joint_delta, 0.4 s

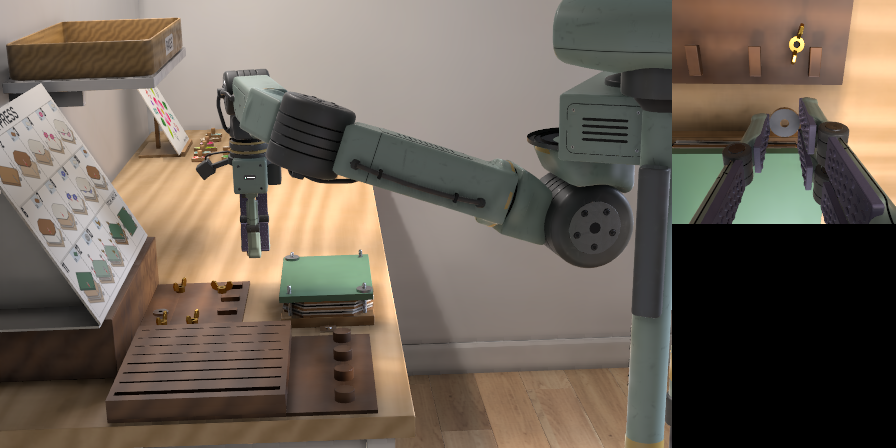R joints -37 110 91 89 70 87 -80, 772 -92 85, 2 -3 -100, 47 -88 3, 22. Torso joints 589. Base. Camera -134 1379 587, 44 -86 -27, -89 -45 -3

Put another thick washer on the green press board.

R527518439565476554398497 B500500500
